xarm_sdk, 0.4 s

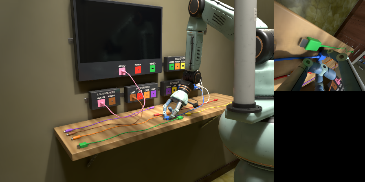R 367 78 810, -2 63 -77, -2 77 63, 26, tips 0 28 103, 15 7 147, -16 8 147. Base. Camera -368 763 1171, 81 -54 -22, -56 -83 -1
arm.set_servo_cartesian([366.6, 77.8, 810.0, 140.6, -0.3, -178.5])
arm.set_gripper_position(153)
arm.move_thumb(0.0, 28.3, 102.8)
arm.move_index(14.7, 7.0, 146.9)
arm.move_middle(-16.0, 7.6, 147.1)
base.move(0.0, 0.0, 0.0)

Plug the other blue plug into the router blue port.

arm.set_servo_cartesian([366.7, 76.9, 807.8, 140.8, -0.3, -178.5])
arm.set_gripper_position(54)
arm.move_thumb(0.0, 28.6, 102.0)
arm.move_index(-5.5, -3.3, 134.6)
arm.move_middle(5.3, -1.8, 134.6)
base.move(0.2, -0.1, 0.0)
